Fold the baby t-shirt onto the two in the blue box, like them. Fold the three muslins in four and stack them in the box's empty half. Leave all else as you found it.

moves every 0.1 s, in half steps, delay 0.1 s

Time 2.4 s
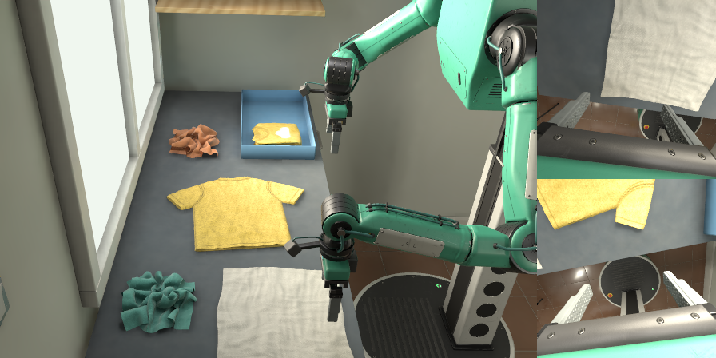C534 R553697594500600500498500600110e574667682 L541715458499600500498500600110e633676458

hold
hold
B502500500
B510501501
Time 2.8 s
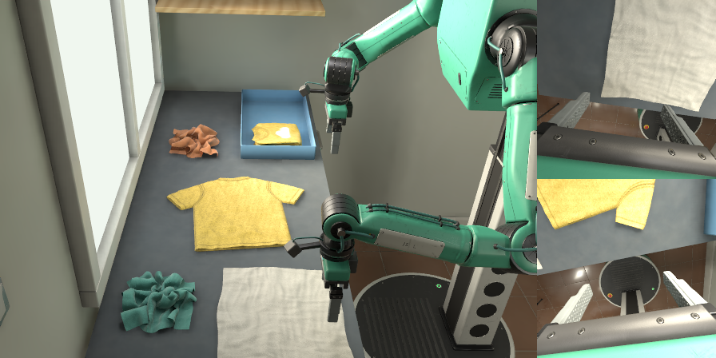C534 R553697594500600500498500600110e574667682 L541715458499600500498500600110e633676458

B521503501
B532504501
R494502500 B542505502
L497500501 B549505503
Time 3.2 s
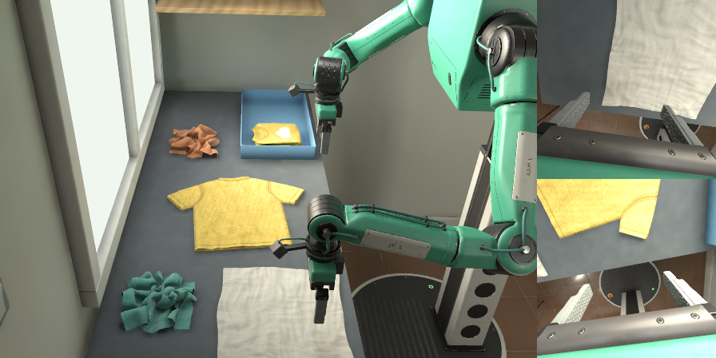C534 R543697592499600500497500600110e566667681 L531715456499600500498500600110e625676457

B553506503
B554506502
B553506502
B550506502
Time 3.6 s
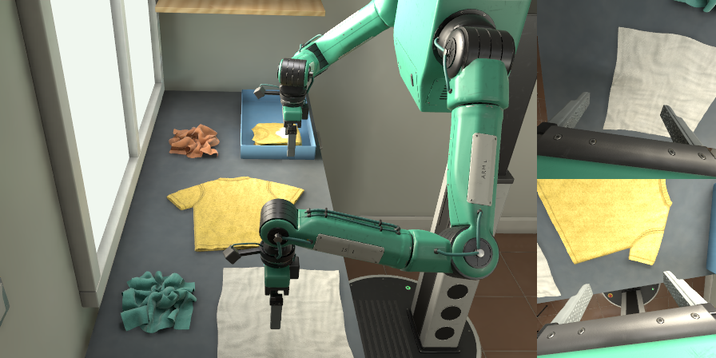C534 R520697588500600500497500600110e542667677 L508715452499600500497500600110e604676453

B543505502
B534504502
B524503501
B513501500
